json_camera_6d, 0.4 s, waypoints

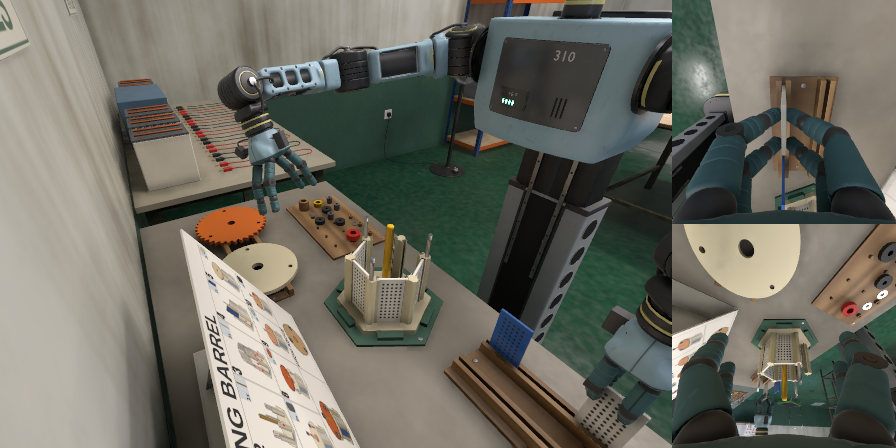R -100 -64 715, 37 88 31, 50 -47 73, 112, tips 19 -66 131, 19 66 131, -19 66 131, -19 -66 131. L 360 226 438, 1 84 54, -87 28 -42, 1, tips 18 8 132, 19 -9 132, -19 -9 132, -19 9 132. Base. Camera 538, -1 -84 -54
{"right": {"position": [-0.100, -0.064, 0.715], "rotation": [-0.785, 0.115, 0.609, 0.498, -0.469, 0.730], "gripper": 0.112, "thumb": [0.019, -0.066, 0.131], "index": [0.019, 0.066, 0.131], "middle": [-0.019, 0.066, 0.131], "ring": [-0.019, -0.066, 0.131]}, "left": {"position": [0.360, 0.226, 0.438], "rotation": [0.501, 0.462, -0.732, -0.865, 0.278, -0.417], "gripper": 0.001, "thumb": [0.018, 0.008, 0.132], "index": [0.019, -0.009, 0.132], "middle": [-0.019, -0.009, 0.132], "ring": [-0.019, 0.009, 0.132]}, "base": [0.000, 0.000, 0.000]}

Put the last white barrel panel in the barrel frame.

{"right": {"position": [-0.101, -0.064, 0.716], "rotation": [-0.785, 0.115, 0.609, 0.498, -0.469, 0.730], "gripper": 0.112, "thumb": [0.019, -0.066, 0.131], "index": [0.019, 0.066, 0.131], "middle": [-0.019, 0.066, 0.132], "ring": [-0.019, -0.065, 0.131]}, "left": {"position": [0.349, 0.157, 0.409], "rotation": [0.412, 0.488, -0.769, -0.911, 0.230, -0.342], "gripper": 0.000, "thumb": [0.018, -0.019, 0.112], "index": [0.019, 0.032, 0.098], "middle": [-0.019, 0.033, 0.097], "ring": [-0.019, -0.033, 0.097]}, "base": [0.000, 0.000, 0.000]}
